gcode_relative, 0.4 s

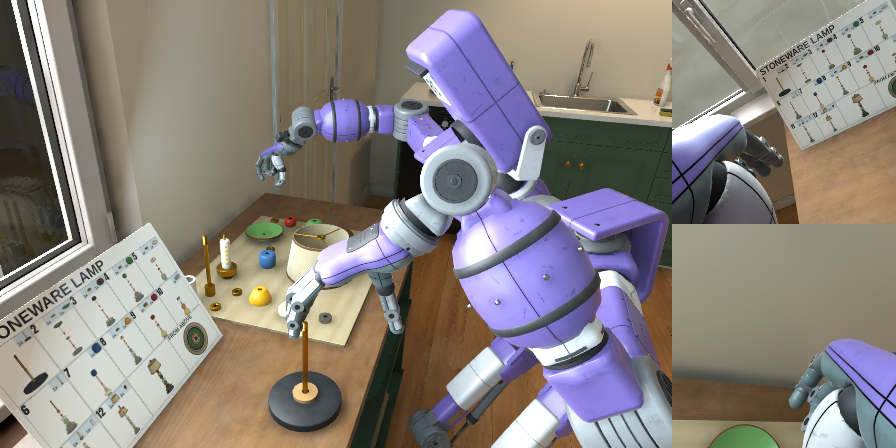R 393 -660 196, 15 9 -98, 44 -90 -2, 35, tips 15 12 111, 15 81 112, 6 44 74, -10 40 66. L 493 230 362, 0 0 -100, -91 42 0, 96, tips 15 12 123, 21 -106 124, 4 -106 125, -13 -107 122. Base. Camera 675 669 722, -31 -84 -44, -94 34 3

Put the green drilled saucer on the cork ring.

T1 G91 G1 X-4.6 Y-31.5 Z-65.5 A-1.0 B0.3 C-4.4 S35.4
